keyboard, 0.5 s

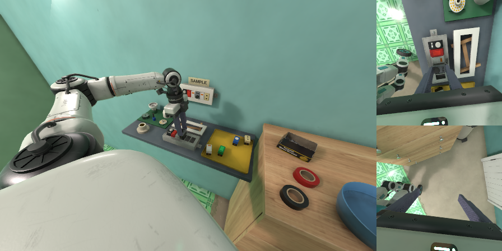R 503 278 -363, 0 100 0, 60 0 -80, 128. L -30 404 481, 13 99 1, 42 -6 91, 39. Base. Head 53 38. Camera 1342, 0 62 79, 100 0 0

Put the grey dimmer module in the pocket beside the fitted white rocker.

L> d1 f10 s1 x10
